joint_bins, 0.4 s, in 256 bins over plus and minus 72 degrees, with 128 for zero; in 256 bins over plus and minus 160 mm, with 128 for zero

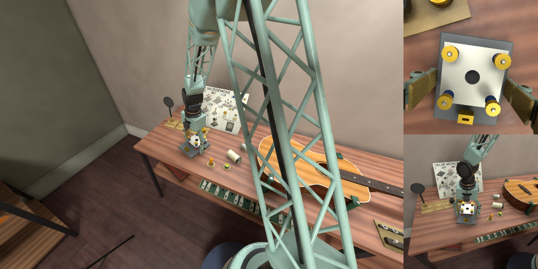R joints -17 35 117 0 28 67, 669 201 22, 0 0 -100, -77 -64 0, 128. Torso joints 17. Base. Head -5 42. Camera 63 203 653, 74 -6 -67, -8 -100 0

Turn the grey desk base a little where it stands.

128 128 129 129 128 106 177 128 128 128 128 128 128
